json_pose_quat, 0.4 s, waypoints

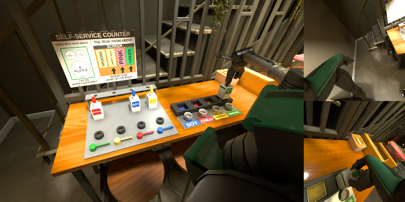R 236 -874 153, 0 0 -100, 22 -98 0, 23, tips 15 26 124, 24 64 126, 5 64 125, -10 43 56, -22 42 51. L 326 374 537, 0 0 -100, -100 0 0, 96, tips 15 12 123, 21 -106 124, 4 -106 125, -13 -107 122, -28 -104 102. Base. Head -45 36. Camera 67 -63 525, 57 -57 -59, -71 -71 1
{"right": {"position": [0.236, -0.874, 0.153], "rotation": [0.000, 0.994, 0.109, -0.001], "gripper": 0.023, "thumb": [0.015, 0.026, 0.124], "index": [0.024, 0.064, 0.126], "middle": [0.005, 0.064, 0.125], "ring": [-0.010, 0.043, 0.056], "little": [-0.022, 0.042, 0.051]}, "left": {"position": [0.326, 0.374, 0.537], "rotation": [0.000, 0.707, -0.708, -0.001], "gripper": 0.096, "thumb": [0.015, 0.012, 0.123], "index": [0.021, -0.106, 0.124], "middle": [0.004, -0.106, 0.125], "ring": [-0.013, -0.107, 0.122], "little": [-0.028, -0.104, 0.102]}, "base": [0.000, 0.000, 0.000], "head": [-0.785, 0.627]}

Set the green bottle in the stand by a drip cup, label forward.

{"right": {"position": [0.235, -0.876, 0.152], "rotation": [0.003, 0.994, 0.109, -0.001], "gripper": 0.008, "thumb": [0.018, 0.049, 0.117], "index": [0.022, 0.050, 0.122], "middle": [0.005, 0.055, 0.121], "little": [-0.021, 0.042, 0.052]}, "left": {"position": [0.325, 0.375, 0.537]}}
